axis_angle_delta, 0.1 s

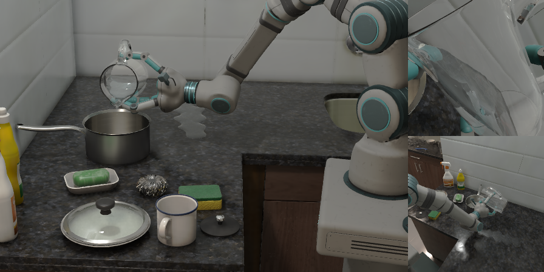R 717 -259 147, 100 -4 0, -4 -93 36, 127, tips 0 -65 178, 66 38 179, -75 25 178. Camera 135 1433 763, 19 -90 -39, -98 -21 2

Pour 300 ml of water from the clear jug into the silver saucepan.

position: 0.0 0.1 0.4; rotation: -0.98 -0.19 0.00 2.7; gripper: 11.2; thumb: 0.0 1.2 -0.1; index: -2.9 -1.6 -0.4; middle: 3.9 -0.4 -0.3
